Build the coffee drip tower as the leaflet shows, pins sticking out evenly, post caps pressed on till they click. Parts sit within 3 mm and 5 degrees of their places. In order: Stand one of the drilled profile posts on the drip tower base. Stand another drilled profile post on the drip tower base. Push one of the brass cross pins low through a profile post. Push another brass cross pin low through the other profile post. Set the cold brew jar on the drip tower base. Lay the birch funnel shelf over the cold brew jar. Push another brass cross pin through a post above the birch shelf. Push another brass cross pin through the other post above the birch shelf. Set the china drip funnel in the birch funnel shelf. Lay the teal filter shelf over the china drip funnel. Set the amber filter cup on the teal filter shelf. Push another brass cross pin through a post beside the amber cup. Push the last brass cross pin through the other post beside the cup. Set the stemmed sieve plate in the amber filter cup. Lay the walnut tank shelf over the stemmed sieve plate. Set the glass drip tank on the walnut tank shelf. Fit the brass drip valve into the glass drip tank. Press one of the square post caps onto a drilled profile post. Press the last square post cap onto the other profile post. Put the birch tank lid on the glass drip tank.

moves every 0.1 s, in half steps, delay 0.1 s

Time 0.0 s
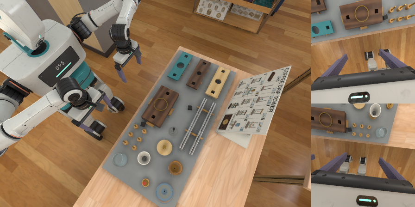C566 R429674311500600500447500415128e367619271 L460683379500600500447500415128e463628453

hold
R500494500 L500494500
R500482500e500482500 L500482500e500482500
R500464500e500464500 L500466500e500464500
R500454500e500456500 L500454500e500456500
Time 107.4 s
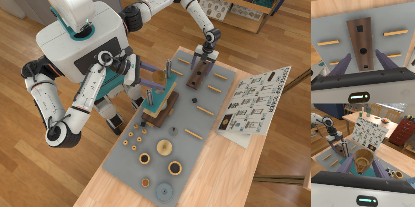C566 R502658350582558501501500400067e417632282 L563727408492599485587500451098e524637474

R500540498
R500542500
R500534500500502502500
R500532500
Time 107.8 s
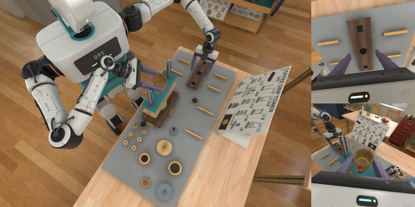C566 R502666350582558500500500400067e417637282 L563727408492599485587500451098e524637474

R500532500
R500530500
R498526500
R498520500
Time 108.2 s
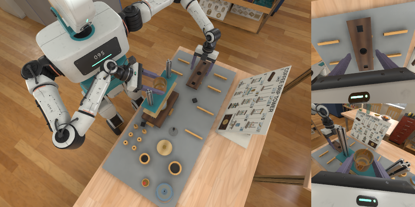C566 R502673350581558500500500400067e416642282 L563727408492599485587500451098e524637474

R500512500e498502498
R500506500e500496500
hold
hold
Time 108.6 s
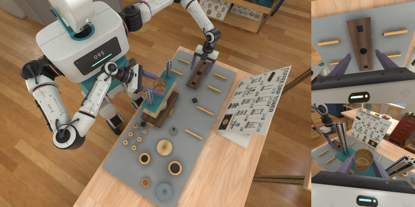C566 R502675350581558500500500400067e416642282 L563727408492599485587500451098e524637474

R500502500500500500517
hold
hold
hold
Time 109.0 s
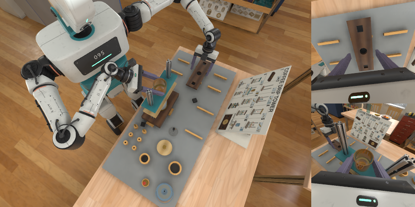C566 R502675350581558500500500400082e416642282 L563727408492599485587500451098e524637474

hold
hold
R490492499
R474478500
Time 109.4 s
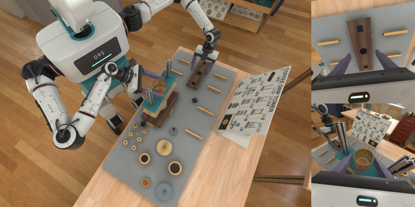C566 R501674350581558500500500400084e416642281 L563727408492599485587500451098e524637474

R458468502501498504500
R447464510503492510500
R435460514507486517500
R417456512512478529500
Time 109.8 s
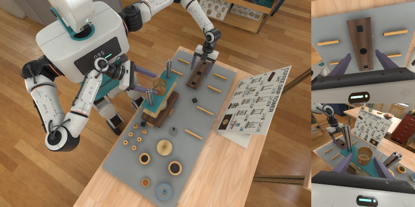C566 R489667352577563506505503400084e411636278 L563727408492599485587500451098e524637474

R405458500515472534500
R402466478515470536500
R412486454515472530500
R434510433513476520500
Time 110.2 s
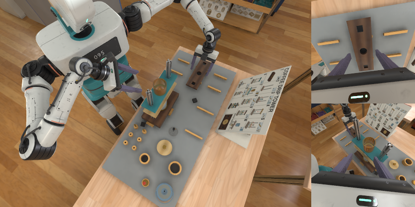C566 R469660347556578527523517404084e391633270 L563727408492599485587500451098e524637474

R457534417510482511500
R477552414504488499500
R494566418501496490500
R507574424500500484500
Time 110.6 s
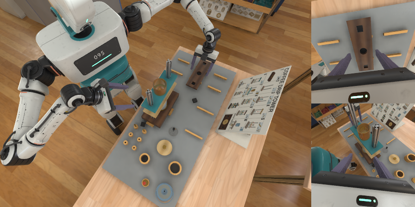C566 R463670329553577536533521408084e367647269 L563727408492599485587500451098e524637474

R516580431497504478500
R523584440496506474500
R524580454497506476500
R521568465497506478500
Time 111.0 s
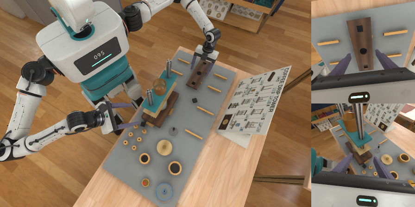C566 R467688316566567534533514407084e351657275 L563727408492599485587500451098e524637474

R517548475497506482500 L500500500
R510532484498504488500
R505518491
R503510495500502498500
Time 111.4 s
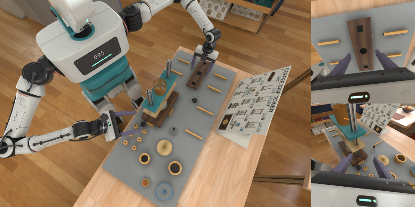C566 R469696312573561531532510406084e346661278 L563727408492599485587500451098e524637474

R504504497500502498500
hold
R500500500
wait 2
R504516497499502494460
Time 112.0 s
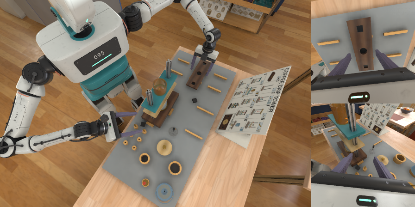C566 R470697312574560530531509405084e346661278 L563727408492599485587500451098e524637474

R509532495499504490460e491510507
R511538494498504488460
R511536494498504486460
R512536496498504486465
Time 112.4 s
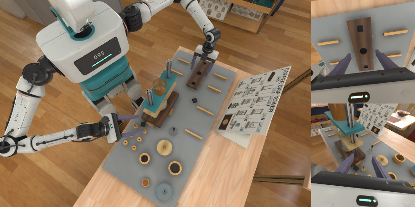C566 R472703311579555528530506405050e344665280 L563727408492599485587500451098e524637474

R512538496498504488500
R510538497499504490500
R510538497499504490500
R508542499499504490500
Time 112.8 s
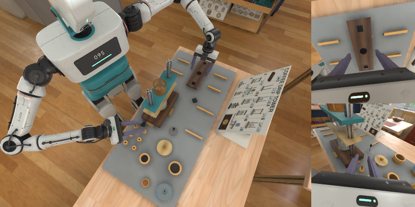C566 R474711310584548525527502404026e344670283 L563727408492599485587500451098e524637474

R506546501499502492500
R504546499
R502540498
R500532500
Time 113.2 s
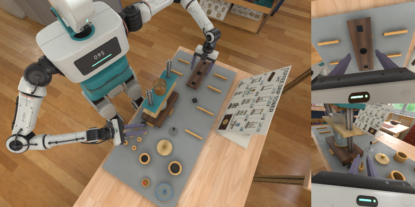C566 R476721310587544524526500403026e345674285 L563727408492599485587500451098e524637474

R500520500
R500510500
hold
hold
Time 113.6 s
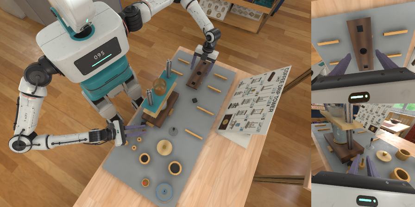C566 R476725310587544523526500403026e346674285 L563727408492599485587500451098e524637474

hold
R500500500500500500474
hold
hold
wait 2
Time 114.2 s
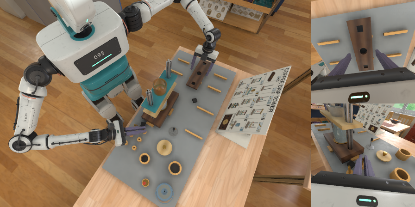C566 R476725310587544523526500403007e346674285 L563727408492599485587500451098e524637474

hold
R500490500
R500472500
R497460505498500498500
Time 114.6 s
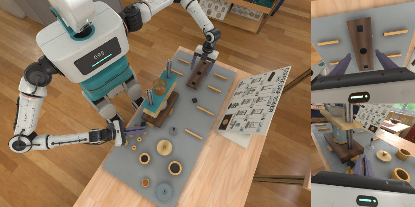C566 R476723310587544523526500403007e345674285 L563727408492599485587500451098e524637474

R490458516495498495500
R481456533488494488500
R473450552479492479500
R471450563470490472500
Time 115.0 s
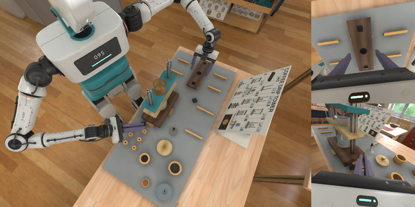C566 R473714315589540523528491405007e338674289 L563727408492599485587500451098e524637474

R471454565467486468500
R475458560465484467500
R480460558464486465500
R486462555464486465500
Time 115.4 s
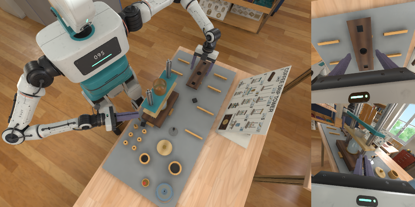C566 R467704329594524523532460414007e330678298 L563727408492599485587500451098e524637474

R489462552466486465500
R493464552466486465500
R497464551466486465500
R502462552466484465500
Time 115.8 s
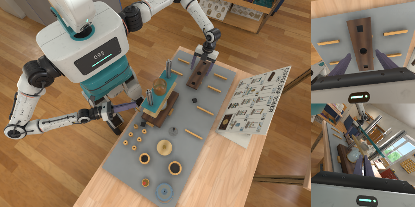C566 R465696341596506529525431432007e329681303 L563727408492599485587500451098e524637474

R506460554464484465500
R512456555464486465500
R519452558466486465500
R528448565469486466500
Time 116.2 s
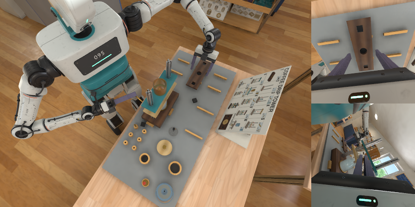C566 R467686353591490540509411456007e336687302 L563727408492599485587500451098e524637474

R538442569471486468500
R548438568476490471500
R552438565481492479500
R556440563488494488500
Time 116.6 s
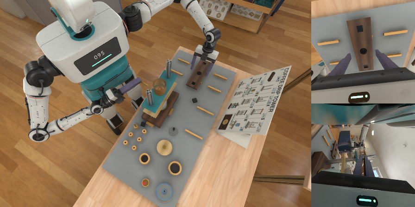C566 R476673368583478551490404476007e356695300 L563727408492599485587500450098e524637474

R561442556495496495500
R559448544500498498500
R551460531502500500500
R539474518504502501500
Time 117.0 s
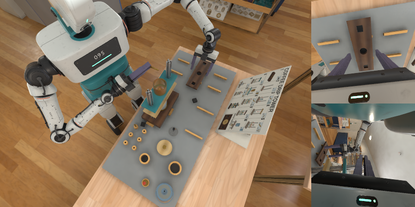C566 R489661379580476554485403479007e378697300 L563727408492599485587500451098e524637474

R527486508
R516492502502500502500
R510496499
R506498497
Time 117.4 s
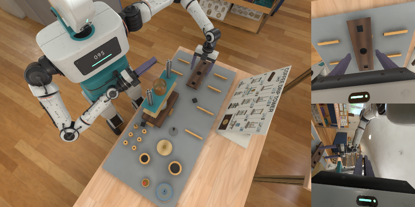C566 R494658381581476554486404477007e383697301 L563727408492599485587500450098e524637474

hold
hold
R500500500
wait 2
R502500500
R508500497500502502500
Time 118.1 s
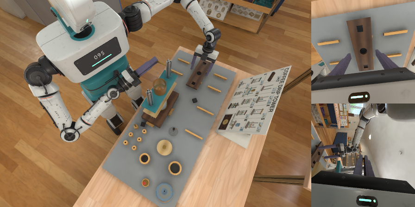C566 R495658381581476553486404477007e384697301 L563727408492599485587500451098e524637474

R509500495498502502500
R509500495498502502500
R511502494
R511500494
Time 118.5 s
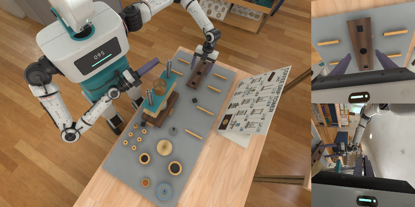C566 R497658379582478553488403478007e385696300 L563727408492599485587500451098e524637474

R509500495
R509500495
R509500495
R511500494
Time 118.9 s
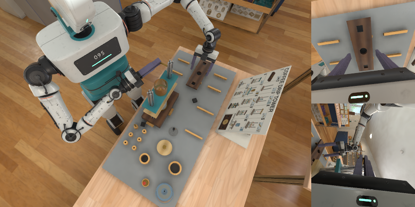C566 R499658378582477553487403478007e387695299 L563727408492599485587500451098e524637474

R511502494
R509502495
R509500495
R511500494
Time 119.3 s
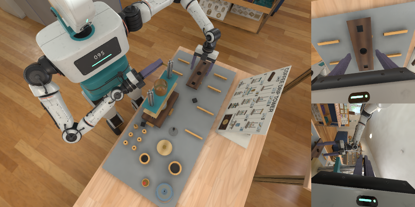C566 R501658377582477553487403478007e388694299 L563727408492599485587500451098e524637474

R509502495
R509502495
R511502494
R511500494
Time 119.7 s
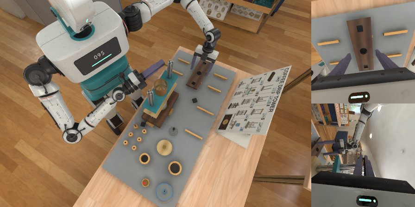C566 R504658376582477553487403478007e390694298 L563727408492599485587500451098e524637474

R509500495
R509500495
R509502495
R509500495
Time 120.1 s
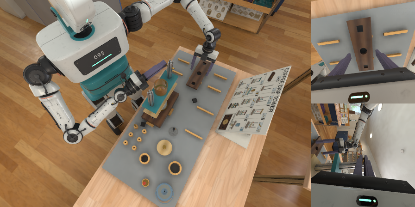C566 R506658375582477553487403478007e391693297 L563727408492599485587500451098e524637474

R511500494
R509500495
hold
R502500498
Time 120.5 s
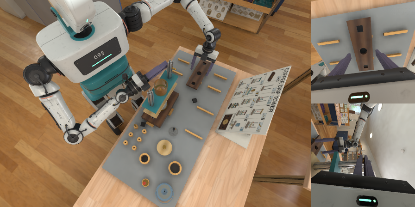C566 R507658374582478553488403478007e392692297 L563727408492599485587500451098e524637474

hold
hold
R500502500500500500519
hold
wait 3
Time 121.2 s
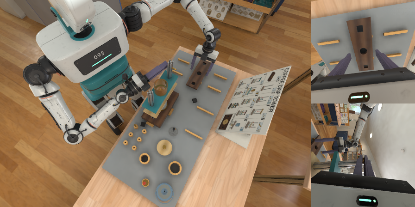C566 R507658373582477553488403478021e392692297 L563727408492599485587500451098e524637474

hold
R498498500
R494498503
R489498508
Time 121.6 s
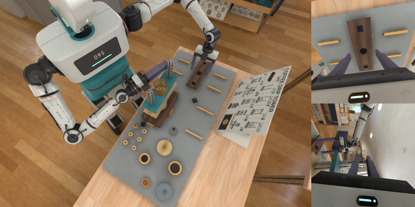C566 R507658374582478553488403478026e392692297 L563727408492599485587500451098e524637474

R481498511
R472502514
R454518519505500505500
R442538515508500513500
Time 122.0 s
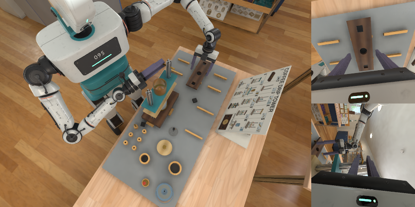C566 R500659377583478552489403477026e386695299 L563727408492599485587500451098e524637474

R439562497514500524500
R444582476521500535500
R447590457526502541500
R451586444526504543500
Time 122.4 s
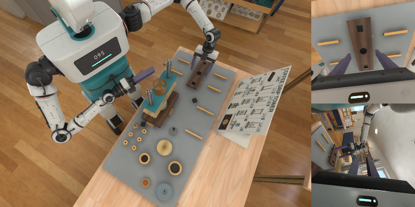C566 R487676372587491549512408462026e367696299 L563727408492599485587500451098e524637474

R454578436527506545500
R455572430527506547500
R453566426527508547500
R454560424527510547500
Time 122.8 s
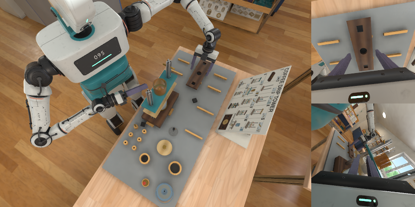C566 R477692357589512545539427443026e351685291 L563727408492599485587500451098e524637474

R456554424527510547500
R458550423525510545500
R462548423525512545500
R466546422523514545500e492406461
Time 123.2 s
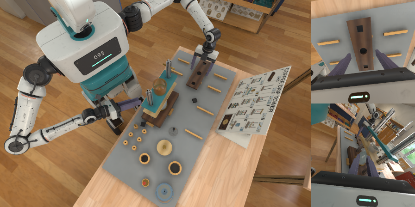C566 R467704340584533542553457427026e344665280 L563727408492599485587500451098e524637474

R473540427521512543500e503414467
R480536434520512540500e516420469
R487534439517512536500e521438477
R494532444515512532500e514468488
